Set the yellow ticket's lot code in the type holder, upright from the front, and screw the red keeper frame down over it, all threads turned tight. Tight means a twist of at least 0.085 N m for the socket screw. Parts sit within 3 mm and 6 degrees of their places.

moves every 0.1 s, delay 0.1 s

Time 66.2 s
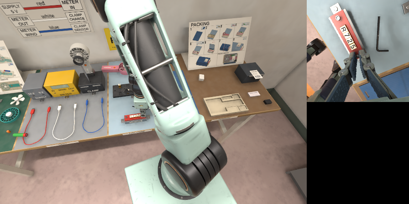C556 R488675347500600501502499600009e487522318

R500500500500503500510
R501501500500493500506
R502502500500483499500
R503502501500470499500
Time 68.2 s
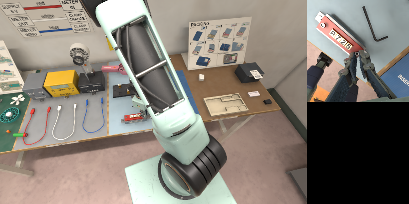C556 R490676346501600500548499588009e483523317

R500499500500507500510
R501499501500478499506
R501500503500455499500
R501500504499445500500
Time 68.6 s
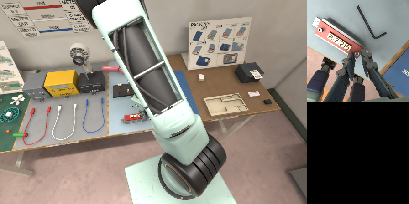C556 R490676346501600501551499586018e482523316

R501500504499442500500
R500500503500444500500
R498500503500445500500
R497500504500443500500
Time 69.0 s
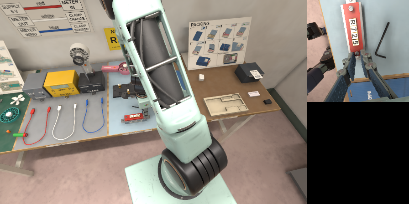C556 R490676348500600500459500591015e489522320

R497500503500448499500
R499500501500468500500
R500500500500494500485
R502500499500523500500
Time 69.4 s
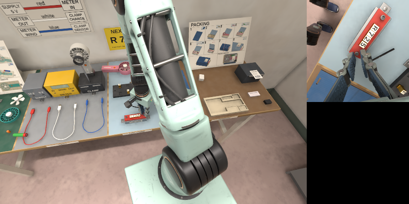C556 R489676349500600500414500552014e494522322

R501500498500545501500
R502500497500555501500
R501500496500557500500
R500500496500556500500e485501492
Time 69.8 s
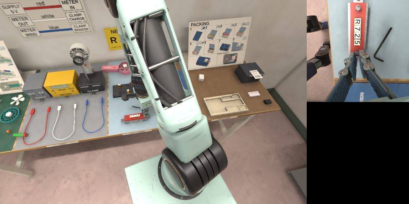C556 R490676348500600500466500594008e491522321

R500500496500555500500e486501492
R499500496500556501500
R498500497500552501500
R499499499500533500500
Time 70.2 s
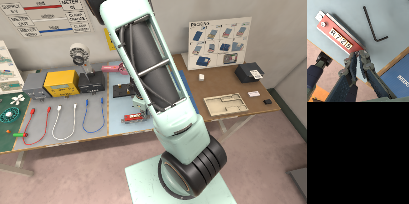C556 R490676346500600501548500588008e485523317

R499499500500511500500
hold
hold
R501499502500476500510
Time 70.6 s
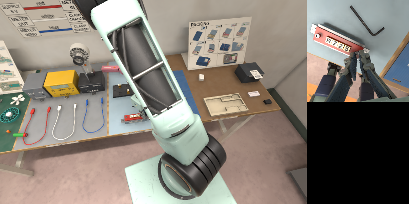C556 R489676346500600500564500577008e481524316

R501499503500452499507
R501499504500443499500
R500500504500442500500
R499500504500444500500
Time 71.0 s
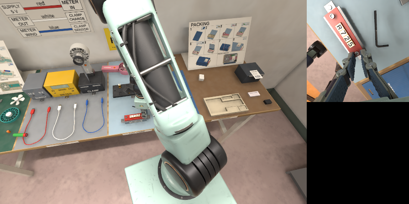C556 R490676347501600500501500600015e486523318

R499500504500444500500
R498500502500444500500
R498500502500448499500
R498500502500468499500
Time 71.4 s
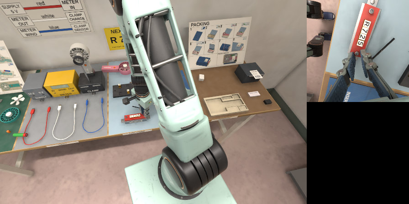C556 R489676348500600501425500566015e493522322

R499500500500494500484
R501500499500522501500
R503500498500545501500
R502500497500555500500
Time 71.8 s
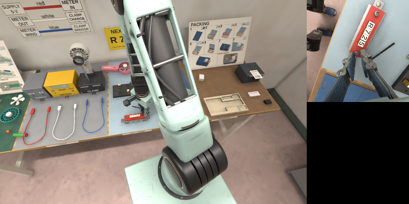C556 R489676348500600501423500564015e494522322

R502500496500557500500
R501500496500556501500
R500500497500555501500
R499500496500556500500
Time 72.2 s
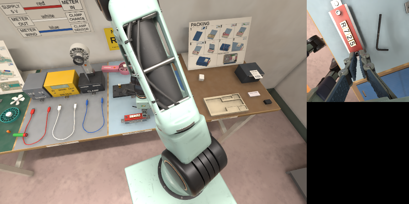C556 R490676347500600500508500600008e488522319

R499500497500551500500
R499500498500531500500
R500500500500507500510
R501500502500478500507
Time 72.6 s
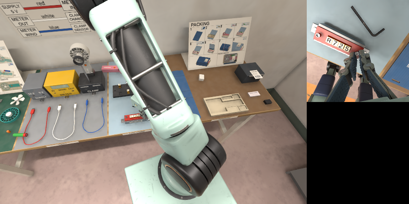C556 R489676346500600501563499578008e481524315

R501500503500454499500
R501500503500445499500
R500500504500444500500
R500500504499444500500
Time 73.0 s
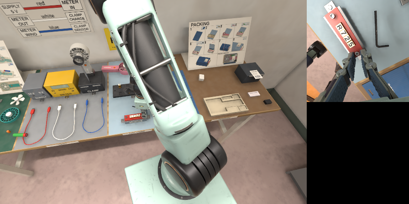C556 R490676347500600501501499600015e486523318

R499500504500444499500
R497500503500445499500
R497499502500449500500
R498499501500467500500
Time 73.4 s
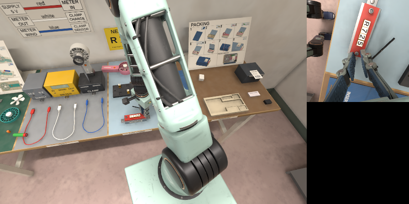C556 R489676348501600500433500574015e492522321

R500500500500493500485
R501500499500523500500
R503500498500546501500
R502500497500554501500
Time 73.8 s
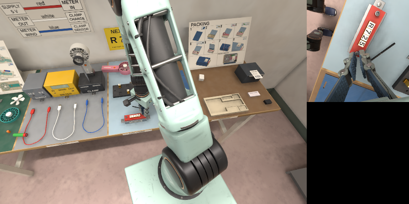C556 R489676348500600500429500571009e493522322

R501500497500556500500
R501500496500556500500
R500500496500556500500
R499500496500556500500e484503492
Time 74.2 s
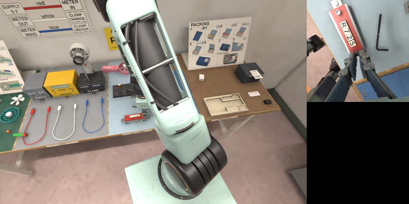C556 R490676347500600501497499600009e487522319

R499500497500552500500e486503492
R499500498500532501500
hold
R500500500500501500500
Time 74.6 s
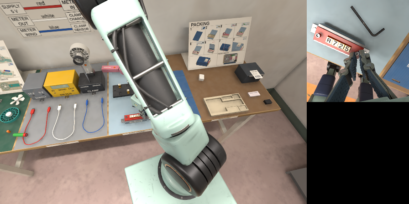C556 R489676346500600501563499577009e482523316

hold
hold
R501500502500476500510
R502500503500452499506
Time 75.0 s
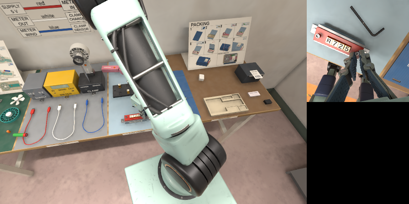C556 R489676346500600500560499580009e482523316

R501500504500444499500
R500500504500443500500
R499500504500444500500
R499499504500443500500
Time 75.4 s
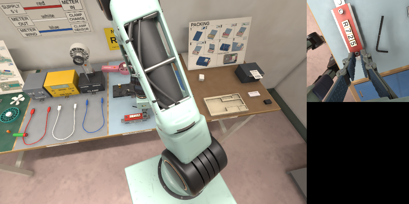C556 R490676347500600500490500600015e489522319

R497499503500444499500
R497500502500449499500
R498500501500468500500
R500500501500494500485
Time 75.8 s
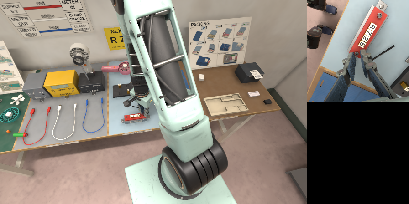C556 R489676348501600501416500554015e494522322

R502500499500523500500
R502501497500546500500
R502500497500554501500
R501500496500556501500
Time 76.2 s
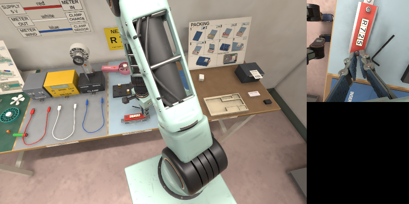C556 R490676348501600501446500584009e492522321

R500500496500556501500
R499500496500556500500
R499500496500556500500
R498500497500552501500
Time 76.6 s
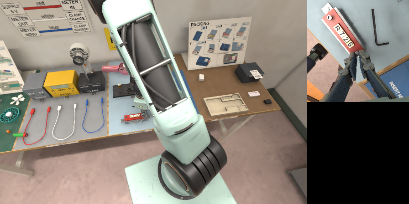C556 R490676346501600501528499596008e486523318

R499500499500533501500
R499500500500507500510
R500500502500478500507
R501500503500454500500
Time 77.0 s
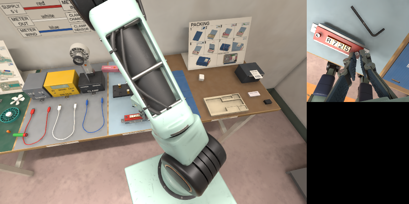C556 R489676346500600501562499578012e481524315

R502500504500445499500
R501500504500444499500
R499500503499444500500
R499499504500444500500
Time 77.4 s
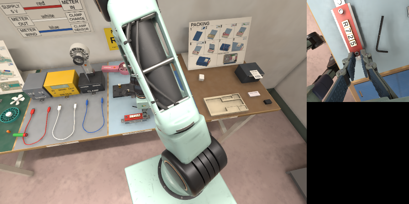C556 R490676347501600500480500598015e488522319

R498499503500444500500
R497500502500448499500
R498500502500469499500
R500500500500493500484
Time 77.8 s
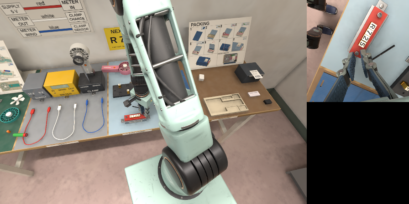C556 R489676348501600500416500554015e493522322

R502500499500522501500
R502500498500546501500
R502500497500556500500
R501500497500556500500
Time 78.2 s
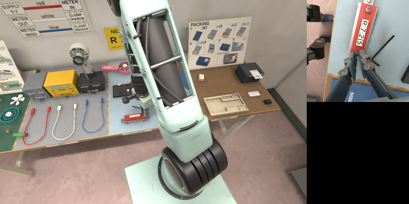C556 R490676348500600500446500584009e492522321

R501500496500555501500
R500500496500556501500
R499500496500555500500
R499500497500553500500
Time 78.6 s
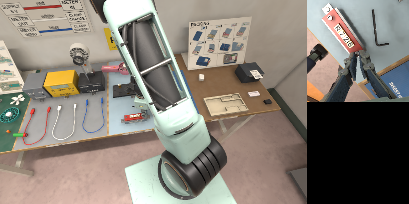C556 R490676346500600501528500596009e486523318

R499500498500533500500
hold
hold
hold
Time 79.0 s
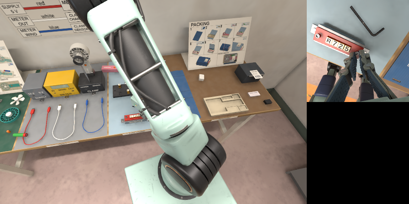C556 R489676346500600501563499577009e480524315

R501500502500476500510
R502500503500452499506
R501500504500444499500
R499500504499444500500
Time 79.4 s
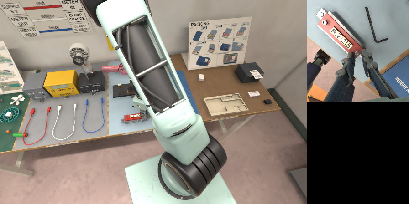C556 R490676346501600501522499597017e483523317

R499500504499443500500
R499500503500444500500
R498500503500444500500
R497500503500448499500
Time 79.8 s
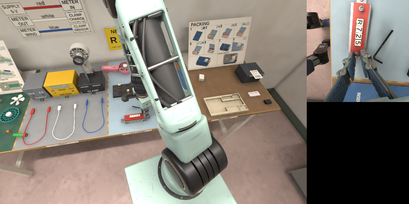C556 R489676348500600500440500580015e491522321

R498500502500468500500
R499500500500493500485
R502499499500523500500
R502500497500546501500
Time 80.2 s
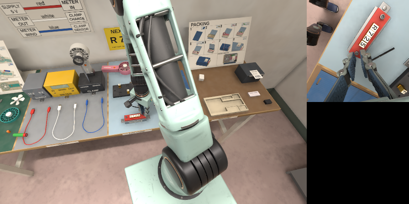C556 R489676348501600500417500556010e493522322

R502500497500556501500
R501500497500556500500
R501500496500557500500
R500500496500556500500e486501492
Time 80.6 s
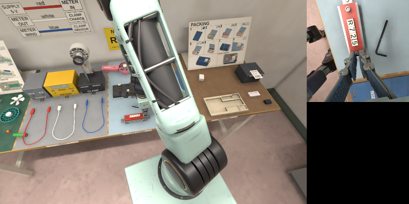C556 R490676347500600500476500597008e488523320

R499500496500557500500e483503491
R499500497500551500500e482503490
R499500498500532500500
R500499500500506500510
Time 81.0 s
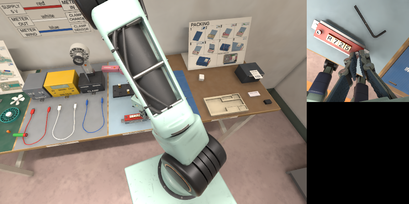C556 R490676346500600500560500580008e482524316

R501500502500477500507
R501500503500455500500
R501499503500446500500
R500499504500443499500
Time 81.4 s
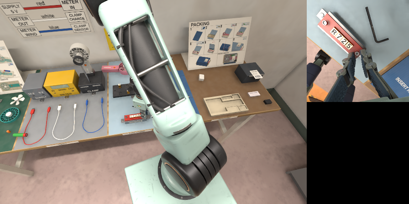C556 R490676346500600500522500597015e484523317

R499500504500444499500
R498500504500444500500
R498500503500444500500
R498500502500449500500
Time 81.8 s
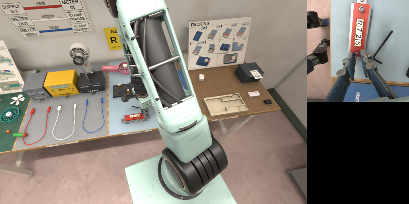C556 R489676348500600501440500580015e491522321

R498500501500468500500
R500500501500493500484
R501500499500522500500
R502500498500546500500
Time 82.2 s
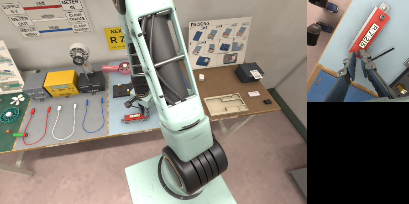C556 R489676349500600501417500556010e494522323

R502500497500556501500
R501500496500558501500
R500500496500556500500
R500500496499557500500
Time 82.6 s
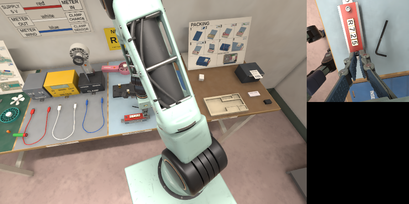C556 R490676347500600501485499599009e489522320

R499500496500557501500
R498500497500552501500
R499500498500532500500
R499499500500511500500
